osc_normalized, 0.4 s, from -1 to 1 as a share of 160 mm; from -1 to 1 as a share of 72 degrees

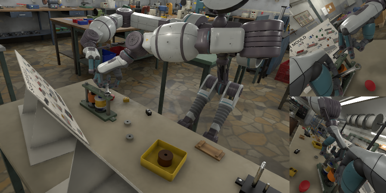R 756 -319 122, 26 37 -89, 52 73 45, 0, tips 30 55 100, 26 60 154, 8 55 93. L 767 -215 107, 3 -7 -100, -83 55 -6, 0, tips 25 -43 133, 27 -72 135, 9 -56 78. Base. Camera 1280 444 514, -68 -57 -47, -67 74 7

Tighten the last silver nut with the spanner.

[0.000, 0.000, 0.000, 0.000, 0.000, 0.000, 1.00, 0.000, 0.000, 0.000, 0.000, 0.000, 0.000, 0.000, 0.000, 0.000, 0.005, 0.011, 0.000, 0.000, 0.000, 0.000, 1.00, 0.000, 0.000, 0.000, 0.000, 0.000, 0.000, 0.000, 0.000, 0.000, 0.000, 0.000, 0.000]
